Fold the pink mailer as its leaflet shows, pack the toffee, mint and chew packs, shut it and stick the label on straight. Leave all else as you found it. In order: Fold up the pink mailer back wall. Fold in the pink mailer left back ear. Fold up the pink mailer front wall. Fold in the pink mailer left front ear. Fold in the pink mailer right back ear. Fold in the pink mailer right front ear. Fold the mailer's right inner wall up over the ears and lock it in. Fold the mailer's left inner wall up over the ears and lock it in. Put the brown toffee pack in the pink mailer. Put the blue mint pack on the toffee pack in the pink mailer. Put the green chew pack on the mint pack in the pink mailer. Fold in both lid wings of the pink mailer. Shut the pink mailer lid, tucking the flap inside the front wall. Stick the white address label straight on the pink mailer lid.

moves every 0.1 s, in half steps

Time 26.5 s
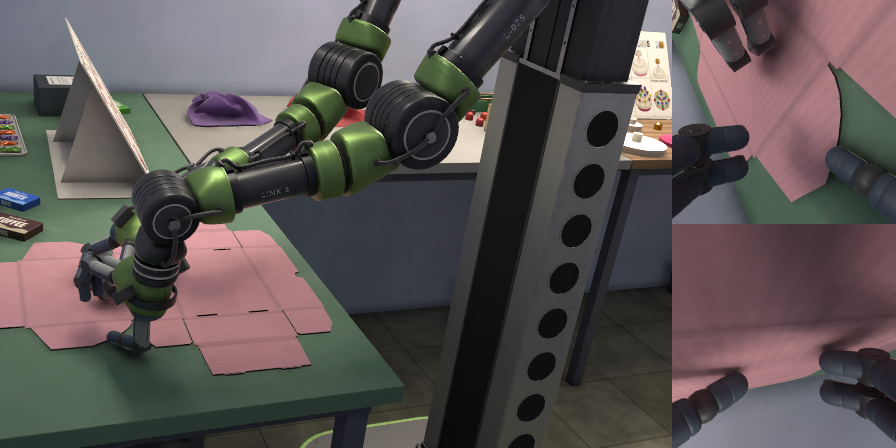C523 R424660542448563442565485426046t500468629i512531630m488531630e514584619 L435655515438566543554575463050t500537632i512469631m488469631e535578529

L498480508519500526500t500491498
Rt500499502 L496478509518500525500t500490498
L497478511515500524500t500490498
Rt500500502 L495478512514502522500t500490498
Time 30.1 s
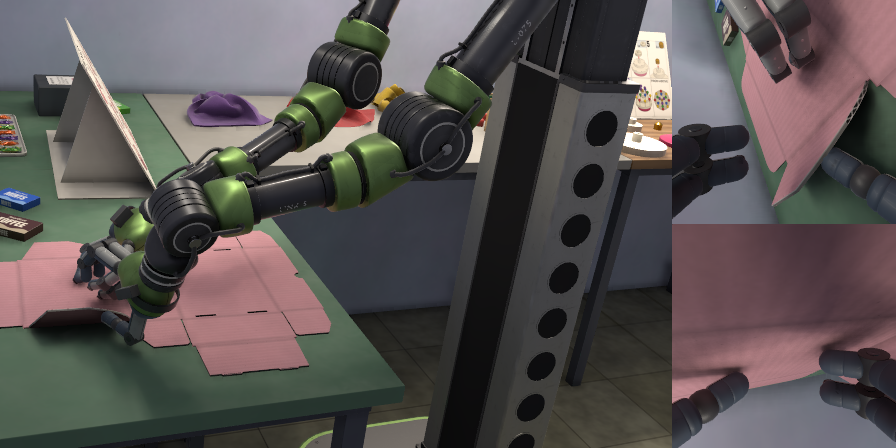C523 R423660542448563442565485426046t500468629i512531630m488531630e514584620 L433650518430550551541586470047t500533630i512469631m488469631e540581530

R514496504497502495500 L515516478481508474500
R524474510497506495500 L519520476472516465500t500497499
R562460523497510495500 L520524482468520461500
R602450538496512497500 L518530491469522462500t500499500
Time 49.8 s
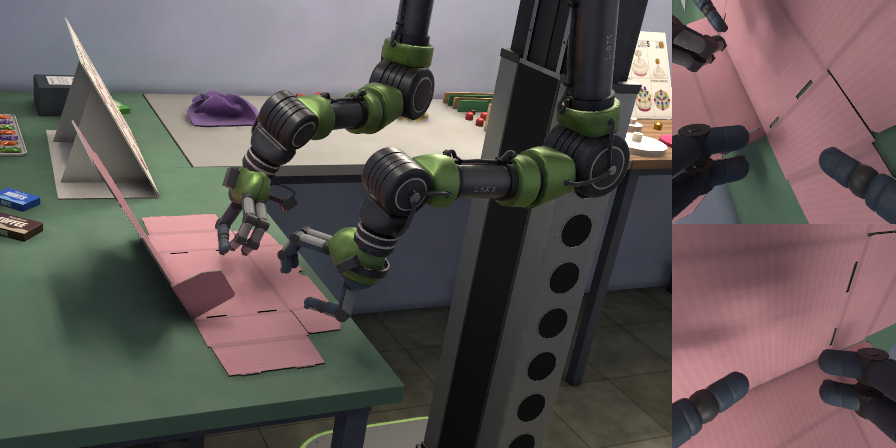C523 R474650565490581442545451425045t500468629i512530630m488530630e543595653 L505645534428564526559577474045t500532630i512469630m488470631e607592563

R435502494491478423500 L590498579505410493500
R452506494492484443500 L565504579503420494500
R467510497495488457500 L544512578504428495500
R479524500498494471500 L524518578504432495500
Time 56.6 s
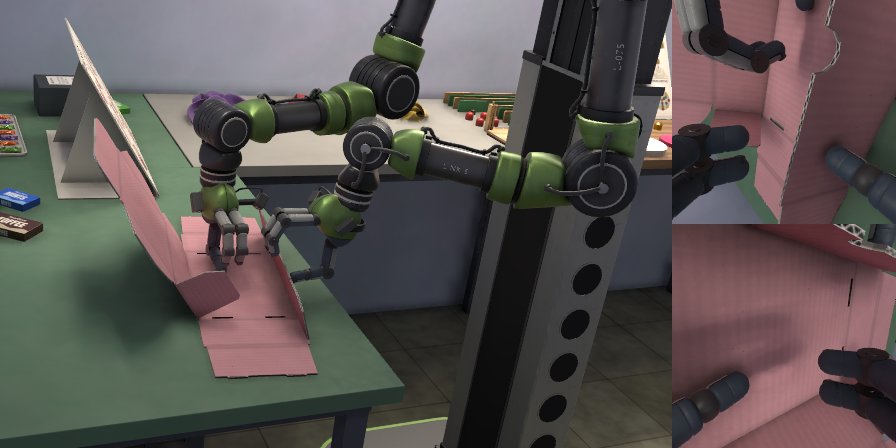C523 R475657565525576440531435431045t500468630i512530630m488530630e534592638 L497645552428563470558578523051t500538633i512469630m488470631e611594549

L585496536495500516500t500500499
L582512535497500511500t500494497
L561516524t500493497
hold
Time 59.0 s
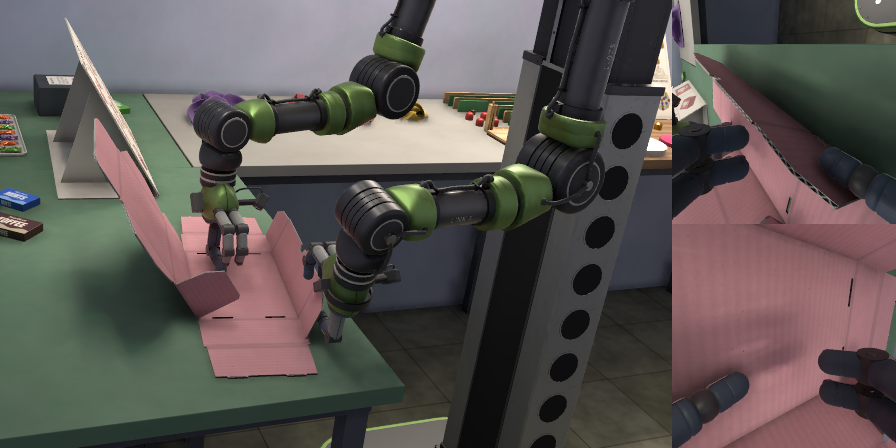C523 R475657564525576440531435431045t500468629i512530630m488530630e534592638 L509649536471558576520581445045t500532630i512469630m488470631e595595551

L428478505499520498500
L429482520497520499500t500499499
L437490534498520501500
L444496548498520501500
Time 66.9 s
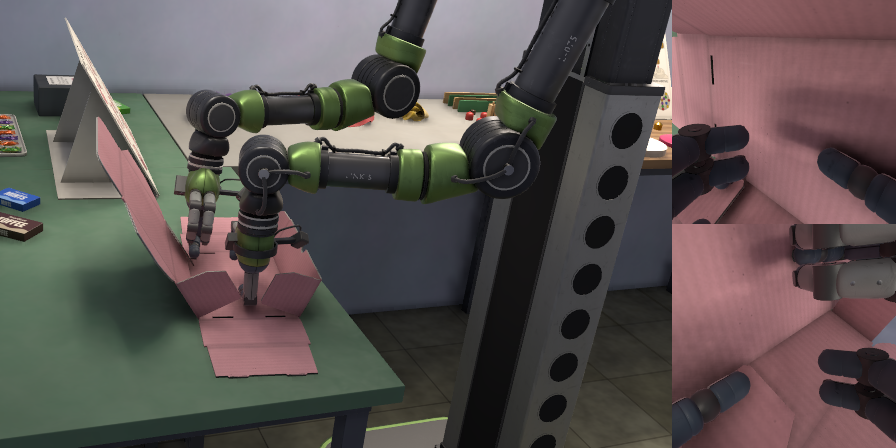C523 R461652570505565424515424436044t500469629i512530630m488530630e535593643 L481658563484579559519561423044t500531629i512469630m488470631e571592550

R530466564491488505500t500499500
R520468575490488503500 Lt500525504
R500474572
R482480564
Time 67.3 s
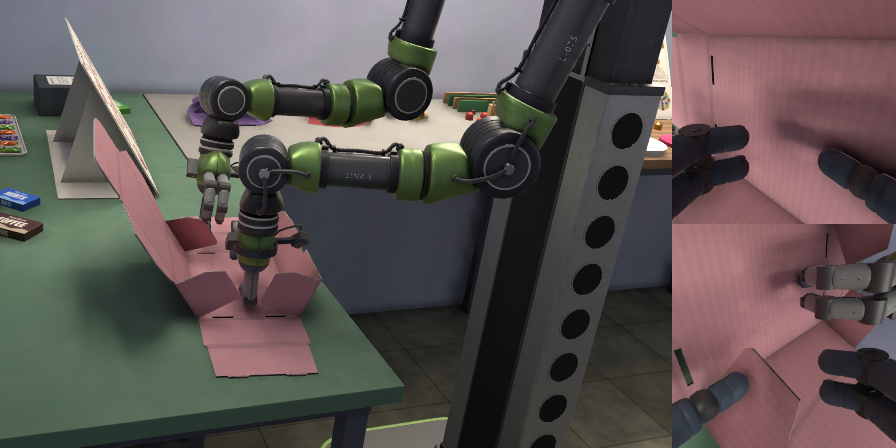C523 R465647581509562422520422441045t500468629i512530630m488530630e542594648 L481658563484579559519561423044t500531629i512469630m488470631e571592550

R472484558
R482492573500498496500
R503500603498494488500
R534510623497494481500
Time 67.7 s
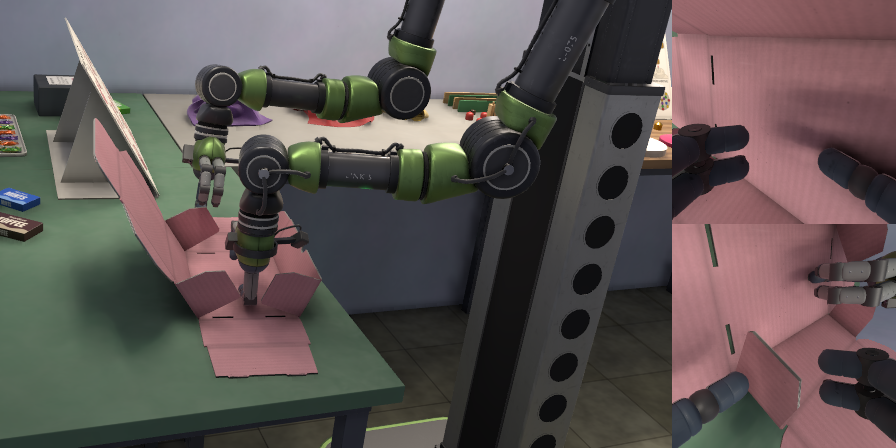C523 R462645594511561421519421442045t500468629i512530630m488530630e542594650 L481658563484579559519561423044t500531629i512469630m488470631e571592550

R566518623497496481500
R599522604497504486500
R627522577500512491500
R635520553501516497500
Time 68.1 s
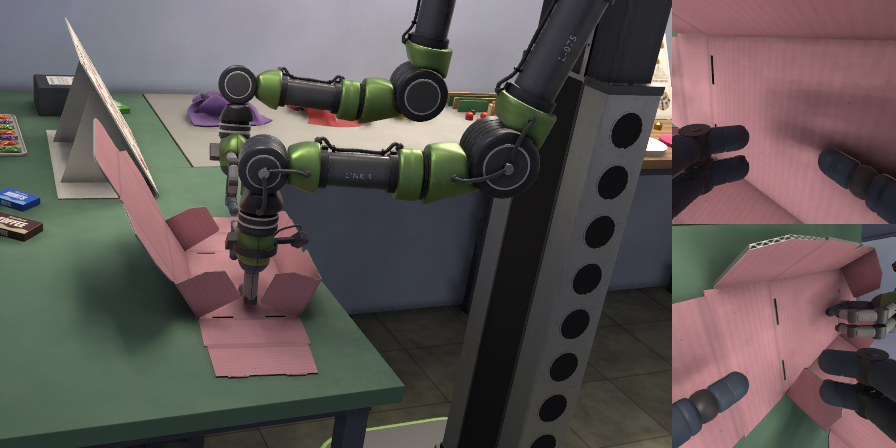C523 R476648612515558420512418443045t500468629i512530630m488530630e555595654 L481658563484579559519561423044t500531629i512469630m488470631e571592550

R624516536502516499500
R591512522502512499500
R551508511
hold
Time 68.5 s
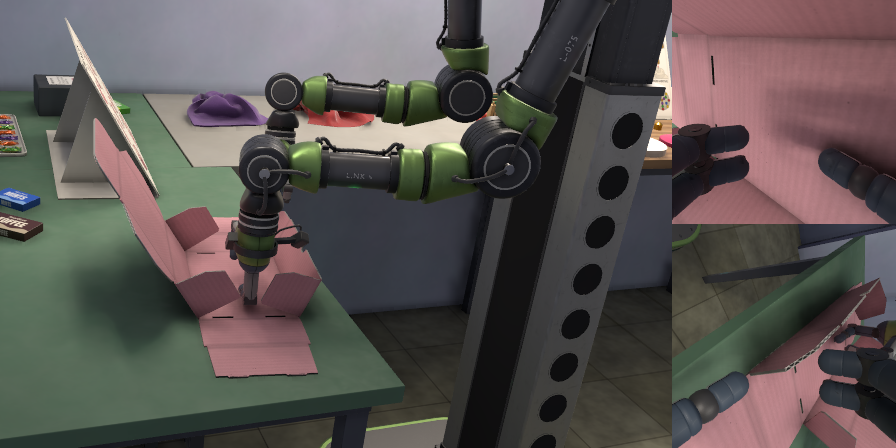C523 R493650617509559419507419442045t500468629i512530630m488530630e574593654 L481658563484579559518561423045t500531629i512469630m488470631e571592550

Lt500524504
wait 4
R498502496
hold
hold
hold
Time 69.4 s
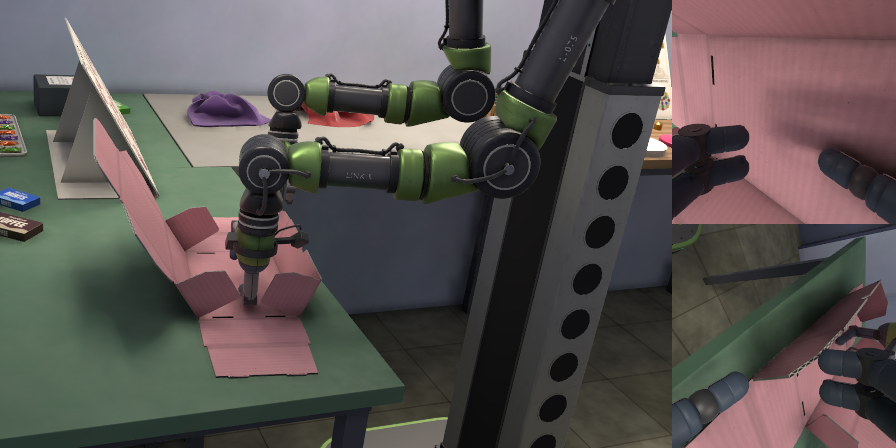C523 R493651618509559419507419442045t500468629i512530630m488530630e574593654 L481658563484579559518561423044t500531629i512469630m488470631e571592550

R505502475500502500500
R510504451500504500500
R517504434
R514502433
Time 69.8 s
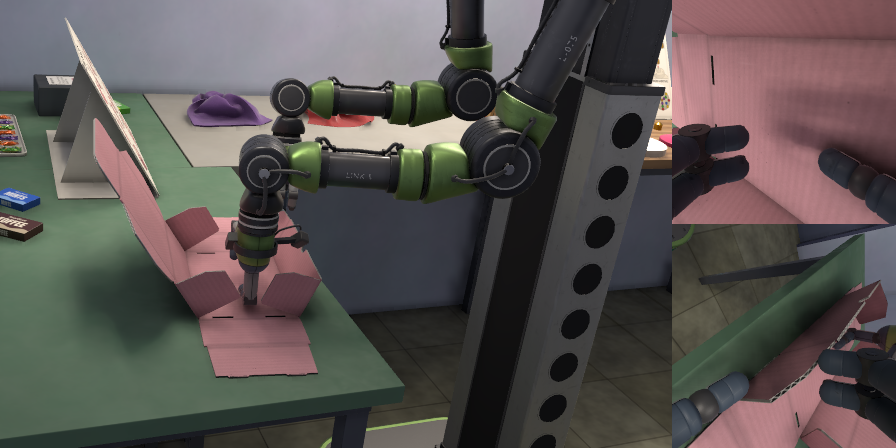C523 R495651610508559419506419442045t500468629i512530630m488530630e576593656 L481658563484579559518561423044t500531629i512469630m488470631e571592550

R493492449500498500500
R469484467500492500500
R448476471500486500500
R441474466500482500500
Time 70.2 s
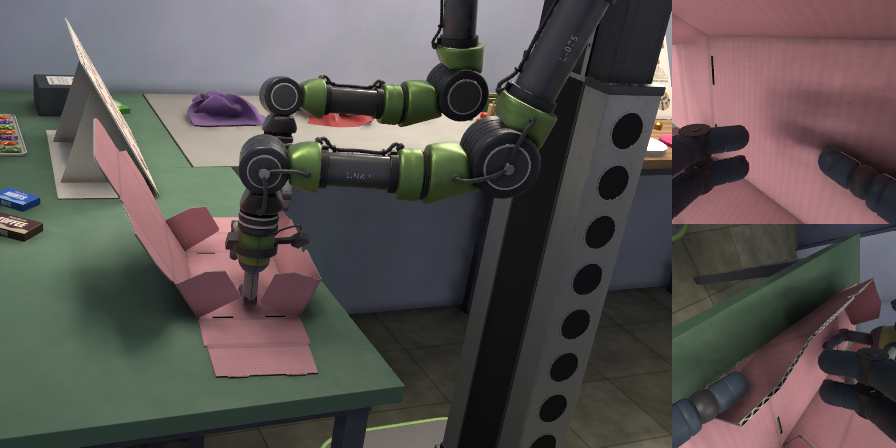C523 R492649605511559420508419442045t500468629i512530630m488530630e570594657 L481658563484579559518561423045t500531629i512469630m488470631e571592550

R444478455500480500500
R454484443500480500500t500501500
R467494434500480500500
R479500427500480500500
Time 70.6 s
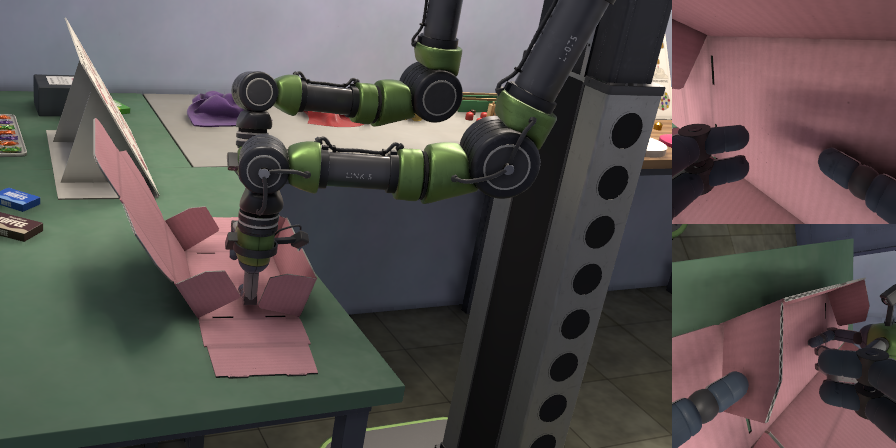C523 R484646597520559421515419443046t500468630i512530630m488530630e558595655 L481658563484579559519561423045t500531629i512469630m488470631e571592550

R495510423500480500500t500501500
R510516425500482500500t500501500
R524524430505484502500
R535526438508488502500t500501500
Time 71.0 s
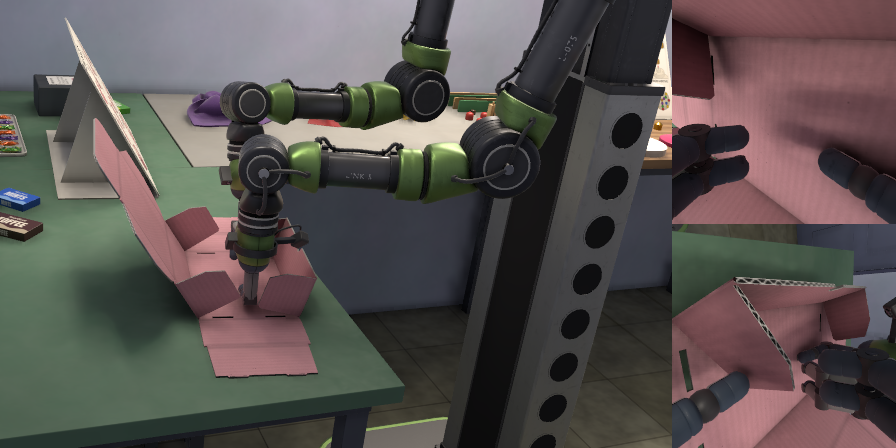C523 R485649584529560425521420444045t500469629i512530630m488530630e551595652 L481658563484579559519561423044t500531629i512469630m488470631e571592550

R544526451509494504500 Lt500523504
R546524464509498504500
R546522475509500504500
R537516485508500502500
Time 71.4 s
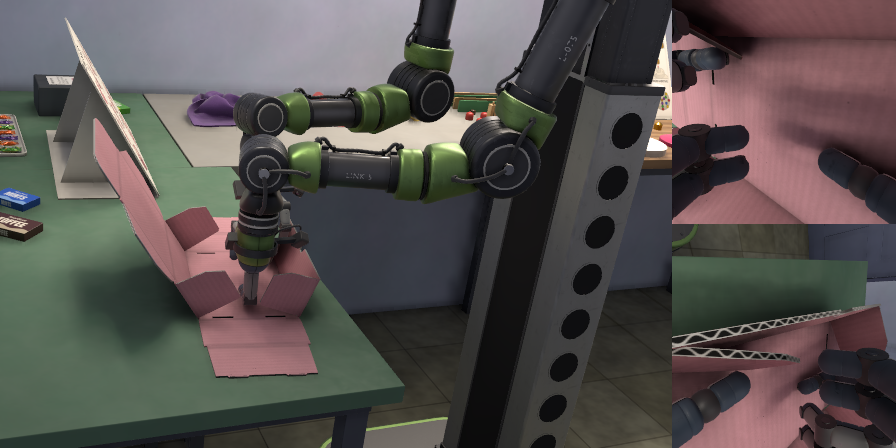C523 R493653578529564429524424440044t500469629i512530630m488530630e552595653 L481658563484579559519561423044t500531629i512469630m488470631e571592550

R505502497503500501500
R472488511497500499500
R445476529494502497500t500499500
R437474547492504498500
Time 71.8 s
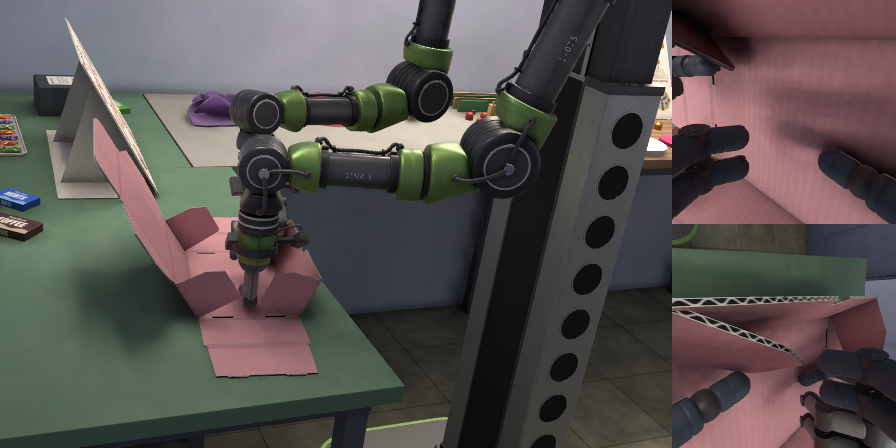C523 R490652580529564429524423441044t500469629i512530630m488530630e552595652 L481658563484579559519561423044t500531629i512469630m488470631e571592550

R450476559494504497500
R470478563
R487480564
R491484564503502501500
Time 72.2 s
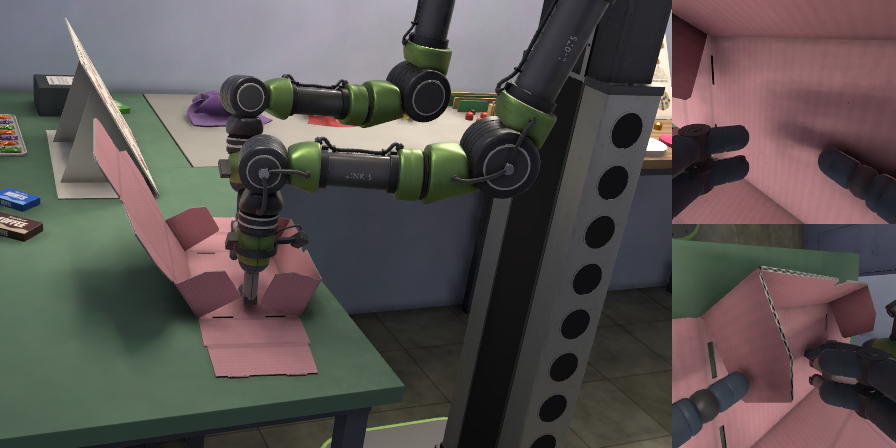C523 R483647591528561426522421443045t500468629i512530630m488530630e551595653 L481658563484579559519561423044t500531629i512469630m488470631e571592550

R480486568511508503500
R462490573519512506500
R447494583530516509500
R440498591538518511500
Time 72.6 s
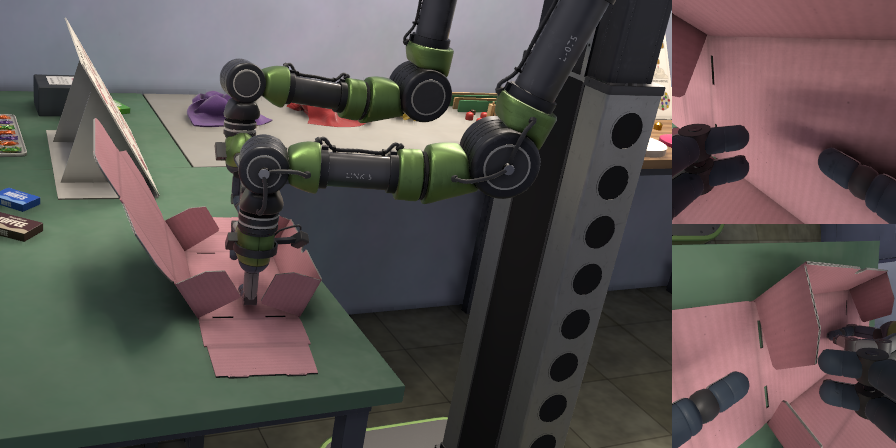C523 R478646602522568430520427435045t500468629i512530630m488530630e552595653 L481658563484579559519561423044t500531629i512469630m488470631e571592550

R439504594546514514500
R440512591554508516500
R449514579553502515500
R458514566547500511500
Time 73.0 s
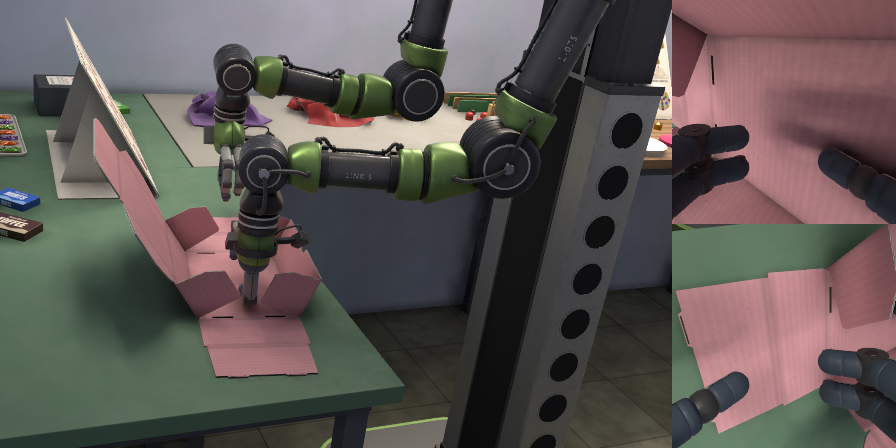C523 R468648620512588453522452415045t500468629i512530630m488530630e549595652 L481658563484579559519561423044t500531629i512469630m488470631e571592550

R469512548536500508500
R479510532526500506500
R487506518516500505500
hold
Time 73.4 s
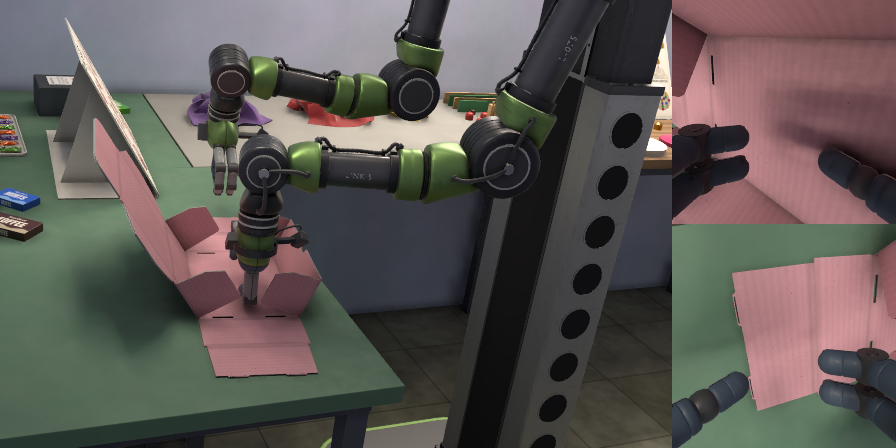C523 R464649626508594466523465409045t500468629i512530630m488530630e546595652 L481658563484579559519561423044t500531629i512469630m488470631e571592550

hold
hold
hold
R500508500489500497500
R499516503478500493500
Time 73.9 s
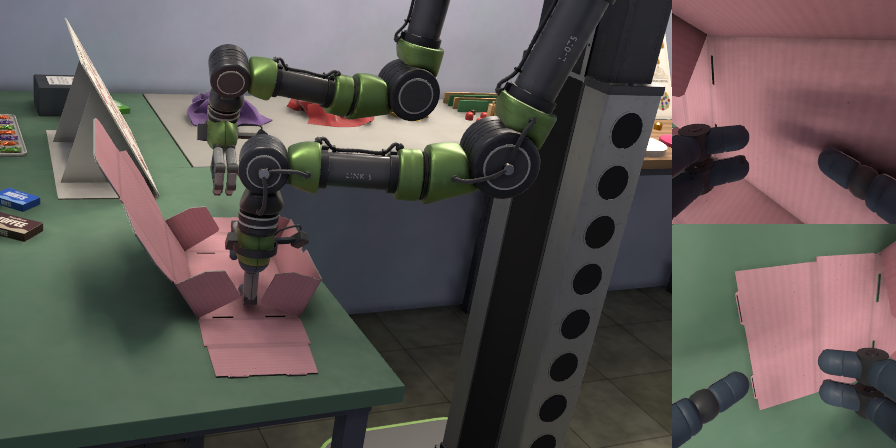C523 R464650626508593465523464409045t500468629i512530630m488530630e546595652 L481658563484579559519561423044t500531629i512469630m488470631e571592550

R497524504468500492500
R496526505466502491500
R497526506466502491500
R497526504467502493500 Lt500523505
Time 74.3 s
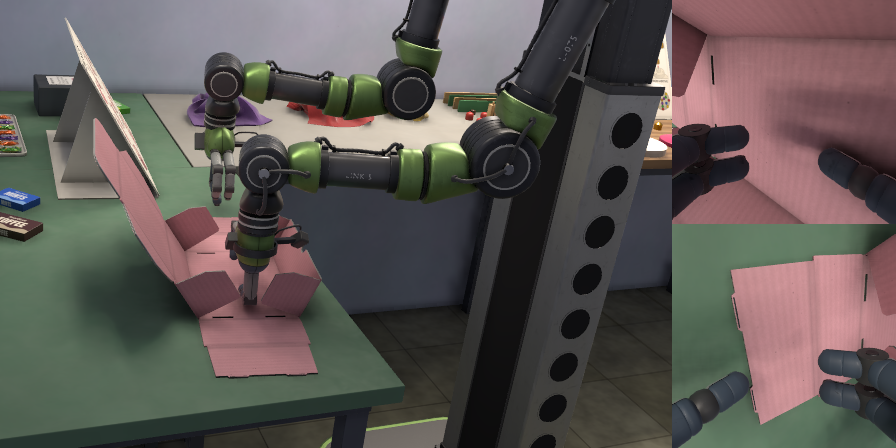C523 R464654627513585449520447418045t500468629i512530630m488530630e545595652 L481658563484579559519561423044t500531629i512469630m488470631e571592550

R501530497477500494500
R502534490
R503528485
R504516482
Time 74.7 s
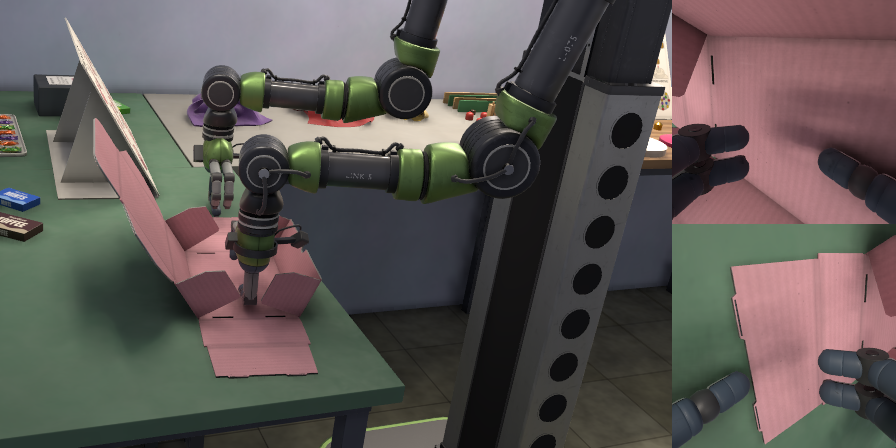C523 R464658626515579440519438424044t500469629i512530630m488530630e544595653 L481658563484579559519561423044t500531629i512469630m488470631e571592550

R506506477
R506504474497500499500
R506492481485500497500
R503482489470500491500
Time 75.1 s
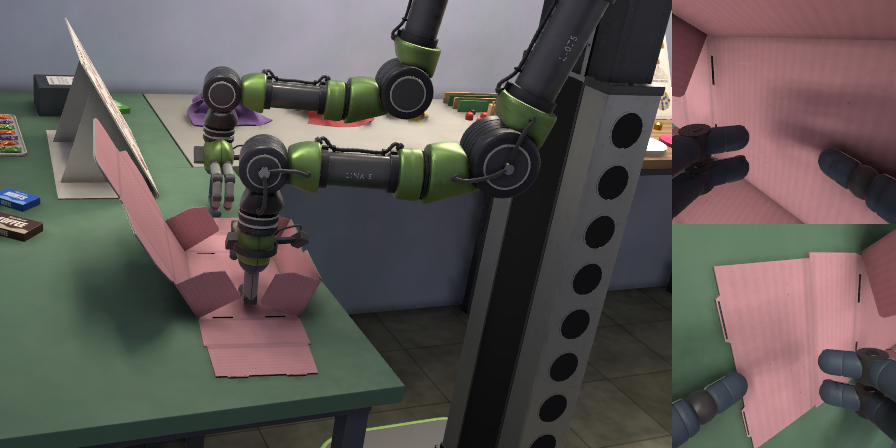C523 R464658624515576437519436426047t500466629i512530630m488530630e544595653 L481658563484579559519561423045t500531629i512469630m488470631e571592550

R502472495458500489500
R501464497455500488500t500503501
R502460495459500490500
R502460492467500493500t500507500
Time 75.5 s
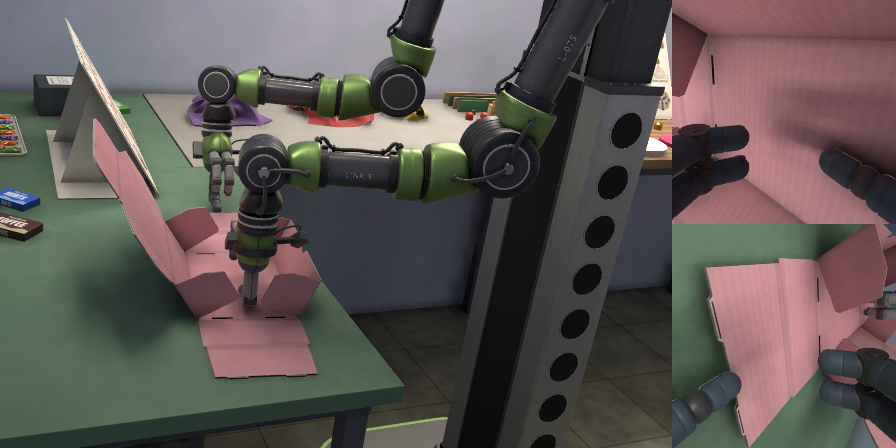C523 R464652624519559422514420442050t500463630i512530630m488530630e542594654 L481658562484579559519561423045t500532629i512469630m488470631e571592550

R506464486477500494500t500508499
R506466481484500495500t500509499
R507458476486498496500 Lt500521504
R507448471486498496500
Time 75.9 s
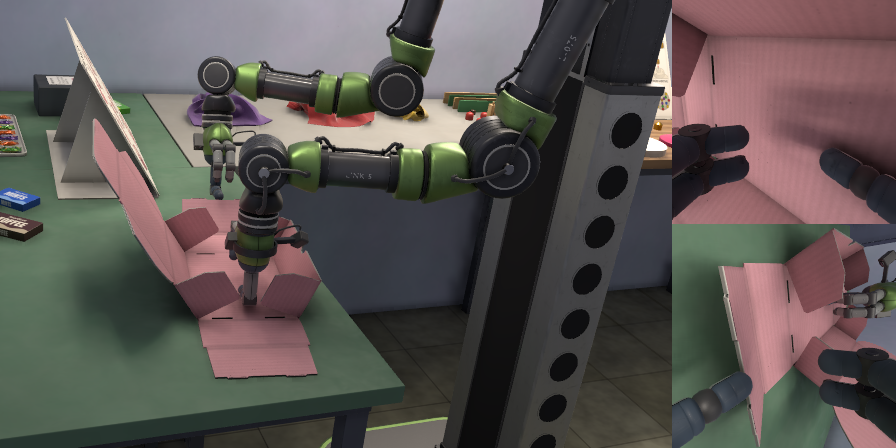C523 R465645622520552417513414450042t500471629i512530630m488530630e541594654 L481658562484579559519561423045t500532629i512469630m488470631e571592550

R511438465484500495500t500502501 Lt500521505
R511432458478500493500
R515430447477500494500t500497500
R516430437476500493500 Lt500521505
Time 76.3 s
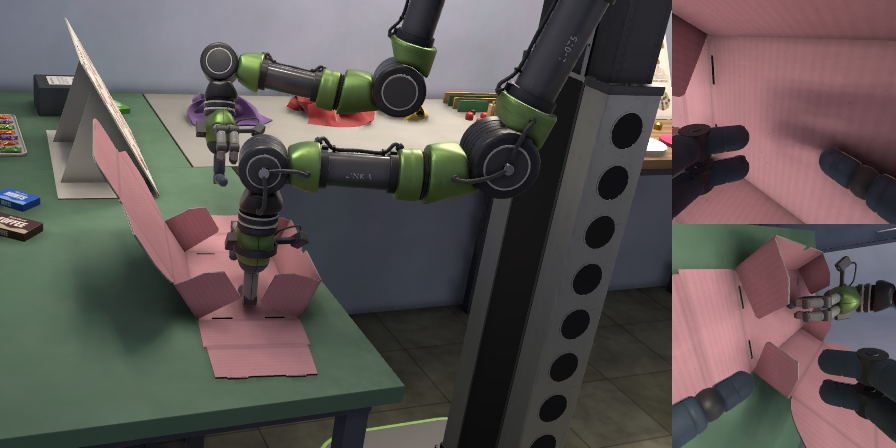C523 R466635616521543412510410458041t500472630i512530630m488530630e542594654 L481658562484579559519561423045t500532629i512469630m488470631e571592550

R518434424478500493500t500497500
R522438413481500494500t500498500
R523450404486500496500
R525460398 Lt500520505
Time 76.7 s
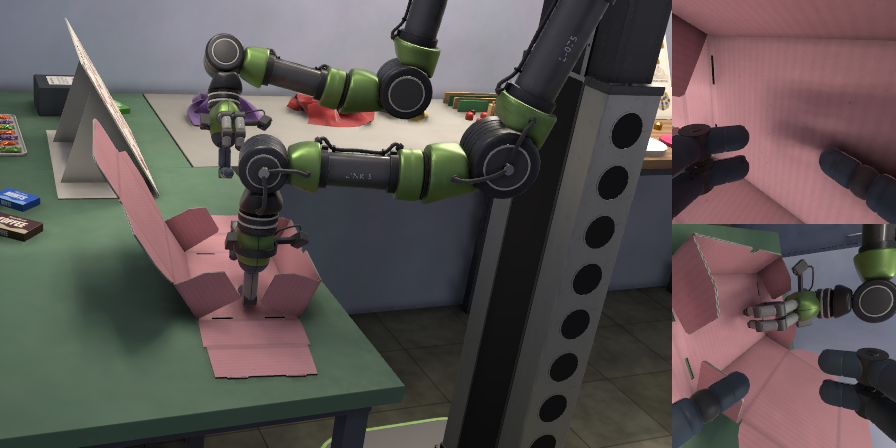C523 R470624602522533408508405468045t500469629i512530630m488530630e544595653 L481658562484579559519561423045t500532629i512469630m488470631e571592550

R526474395
R523484411
R507486471
R490488541500500500500
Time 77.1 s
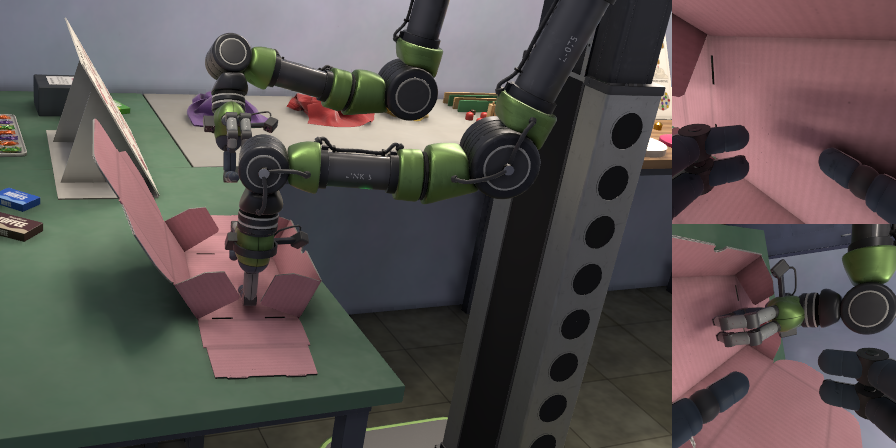C523 R473620589523531408507405470045t500468629i512530630m488530630e546595652 L481658562484579559519561423045t500532629i512469630m488470631e571592550

R474500596506500503500
R468518619514498504500
R469538623523498506500
R472548617529500507500
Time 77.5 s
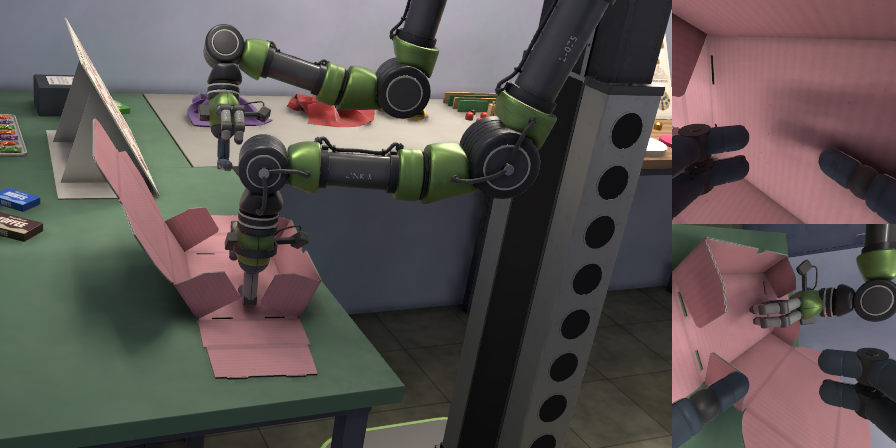C523 R468624608522539411510408462045t500468629i512530630m488530630e543594653 L481658562484579559519561423045t500532629i512469630m488470631e571592550

R475544602529500507500
R479534584523500506500
R481528574521500505500
R485524565517500502500
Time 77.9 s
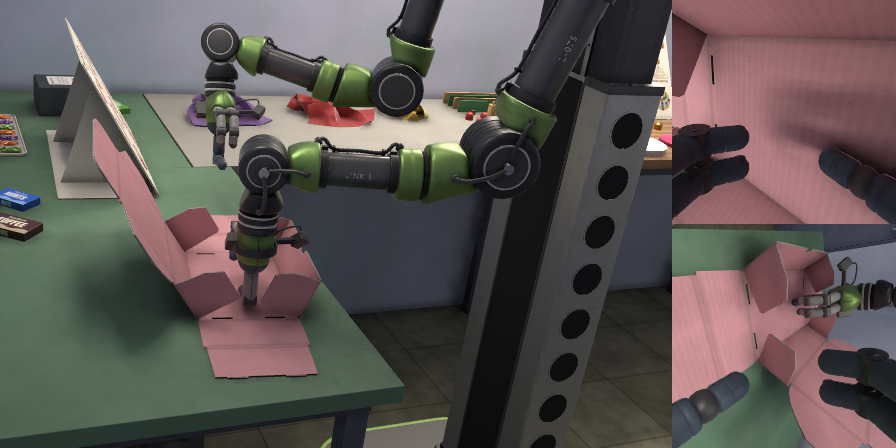C523 R465630623520551416512414451045t500468629i512530630m488530630e541594654 L481658562484579559519561423045t500532629i512469630m488470631e571592550

R490518544513500502500 Lt500520505
R494508523
hold
R498500501
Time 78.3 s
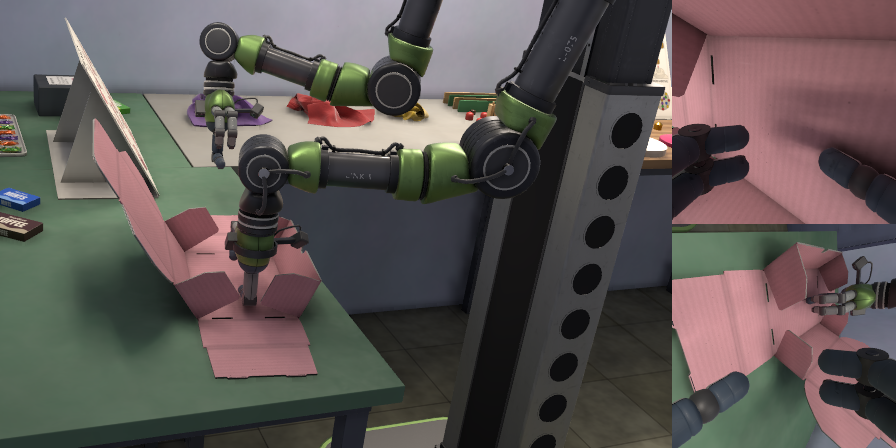C523 R464631627520554419513416447045t500468629i512530630m488530630e540594655 L481658562484579559519561423045t500532629i512469630m488470631e571592550

hold
hold
R498540496514498504500
R495580496529498507500
R497612495539498509500
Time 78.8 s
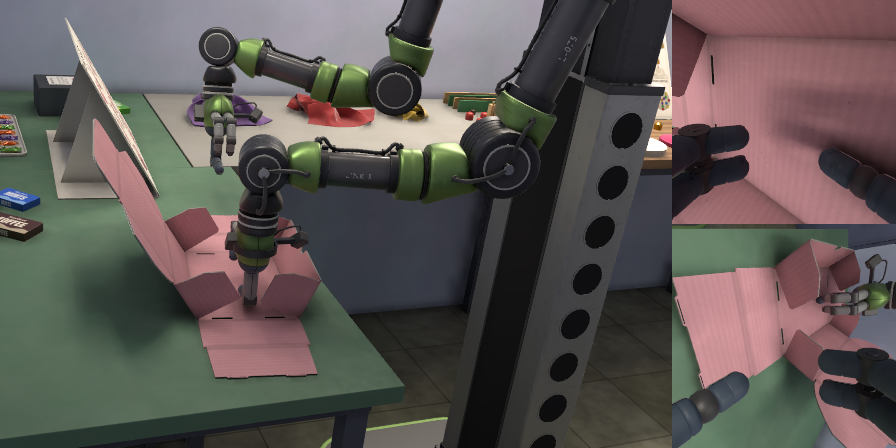C523 R463637627520560422515420442045t500468629i512530630m488530630e541594655 L481658562484579559519561423045t500532629i512469630m488470631e571592550

R497618495542498511500
R501606488538498511500
R505586484530500509500
R505556484519500506500
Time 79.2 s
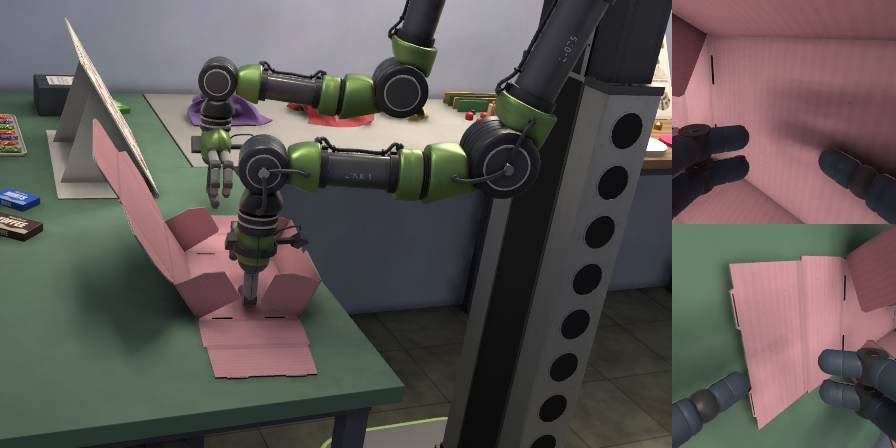C523 R463655626517576437519435427045t500468629i512530630m488530630e543594653 L481658562484579559519561423045t500532629i512469630m488470631e571592550

R504534486
R501516486505500502500
R505508484
R505504479 Lt500519505
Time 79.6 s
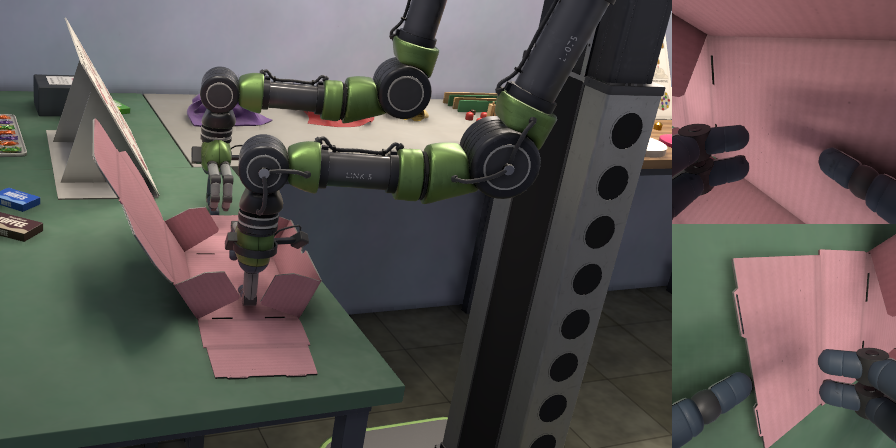C523 R463659624515579441520439423043t500470628i512530630m488530630e543594653 L481658562484579559518561423045t500532629i512469630m488470631e571592550

R507504478
R506504481t500497502
R507504483
hold
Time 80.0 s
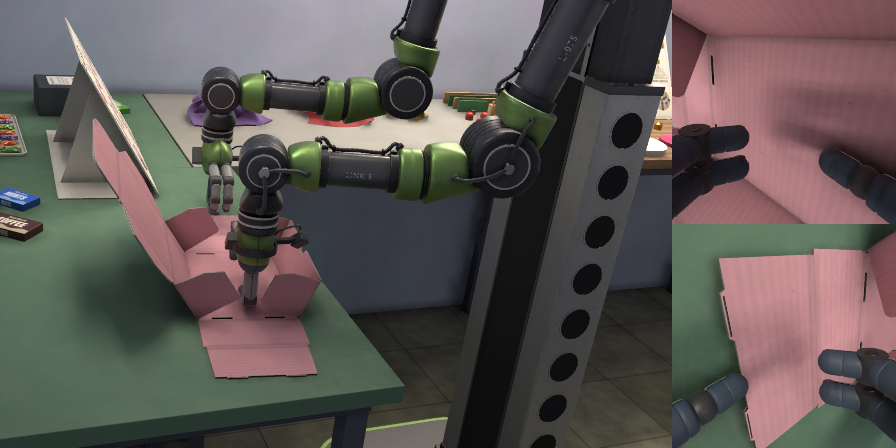C523 R464659623515580442520440423046t500468628i512530630m488530630e544594652 L481658562484579559518561423045t500532629i512469630m488470631e571592550

Rt500499502
Rt500500503
Rt500501503
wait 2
R506504490489500497500t500502502
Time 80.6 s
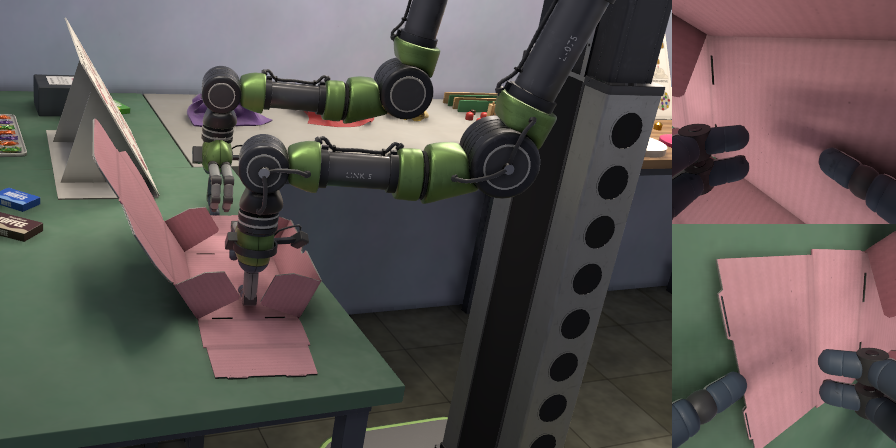C523 R464658623515580442520440422046t500467629i512530630m488530630e544594652 L481658562484579559518561423045t500532629i512469630m488470631e571592550

R509498491484502495500
R508492494476502493500t500503502
R508486494468500490500
R505482493462500489500t500505501
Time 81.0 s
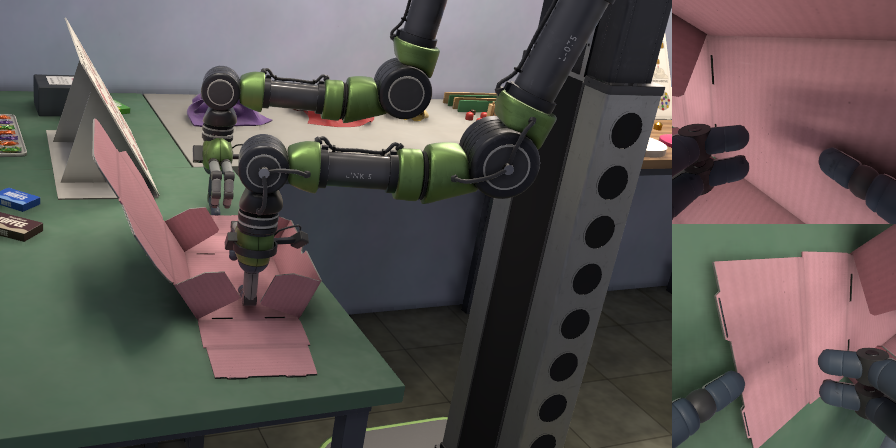C523 R464657623516574434518432429049t500465631i512530630m488530630e544595653 L481658562484579559519561423045t500532629i512469630m488470631e571592550

R504476491462500489500
R505474488463500490500t500508499
R507472487466500491500 Lt500518505
R508474485468500492500t500508499
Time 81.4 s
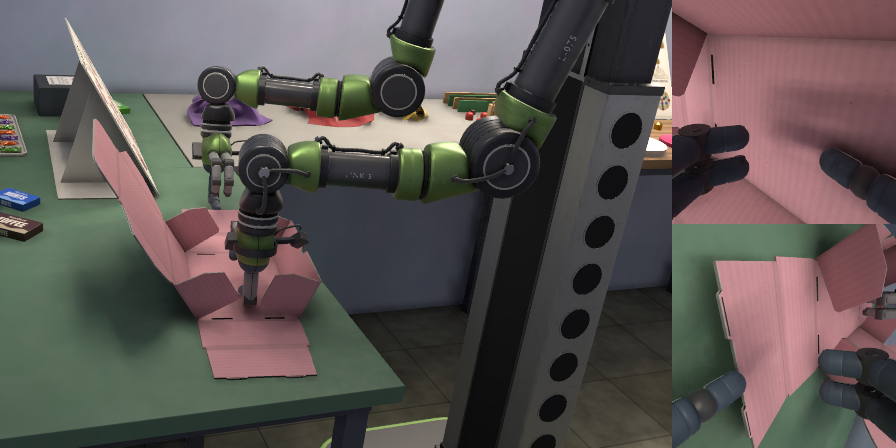C523 R464652623519559421515419443046t500467630i512530630m488530630e541594654 L481658562484580558519561423046t500532629i512469630m488470631e571592550

R507478483474500494500t500507500
R504484486484500495500t500504500
R500490496t500501499
hold
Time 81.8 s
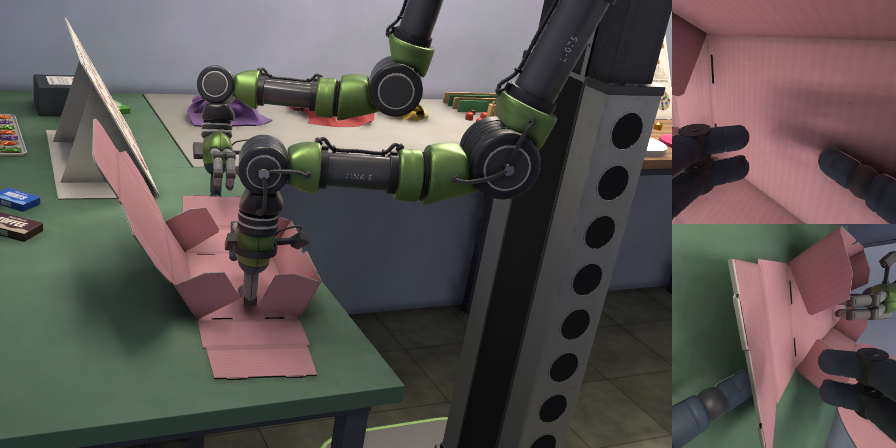C523 R465649620521549416512413452040t500473630i512530630m488530630e541594654 L481658562484579559519561423045t500531629i512469630m488470631e571592549

Rt500498499
Rt500498500
Rt500498500
Rt500498500
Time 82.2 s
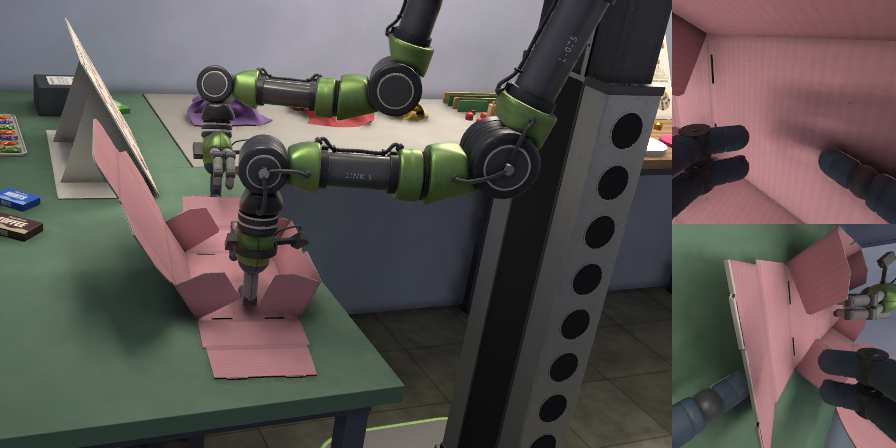C523 R465649621521549415512413453043t500470629i512530630m488530630e540594654 L481658562484579559519561423045t500531629i512469630m488470631e571592550

Rt500498500
R500500500
Rt500499500
hold
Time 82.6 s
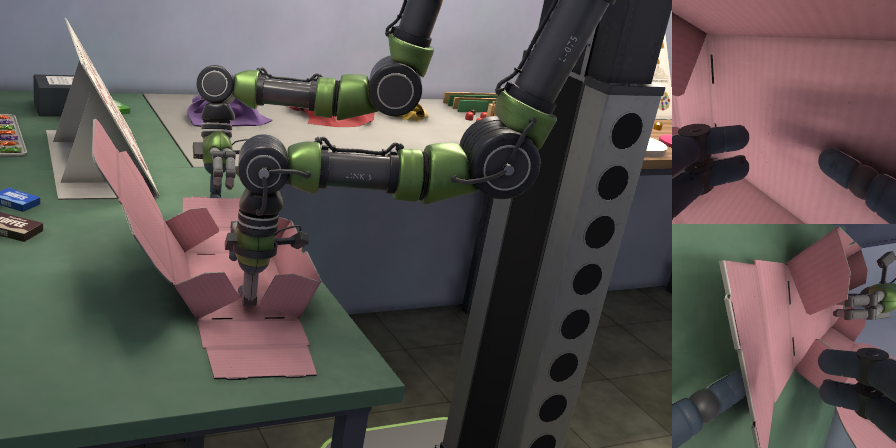C523 R465649621521549415512413453045t500468630i512530630m488530630e540594654 L481658562484579559519561423045t500531629i512469630m488470631e571592550

hold
R505482488495498498500
R507464476492498498500
R511442460487498498500
